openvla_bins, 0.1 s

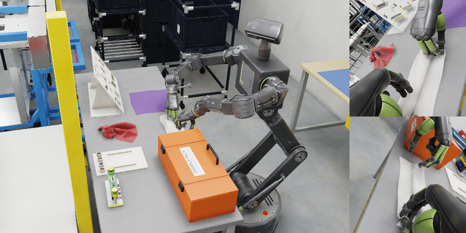R -1 10 2233, -4 85 52, 5 53 -85, 0, tips 16 43 122, 24 55 124, 7 55 124, -10 43 56, -22 42 51. L 56 64 2078, -5 82 57, 93 25 -27, 40, tips 14 -19 124, 24 -75 125, 6 -75 125, -10 -40 66, -21 -39 60. Base. Camera 1257, 3 -83 -55

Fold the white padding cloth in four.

128 127 129 128 128 128 0 128 128 128 128 128 128 128 128 128 128 128 128 128 128 128 128 128 129 128 137 134 106 128 128 128 128 128 128 128 128 128 128 128 128 128 128 128 128 128 128
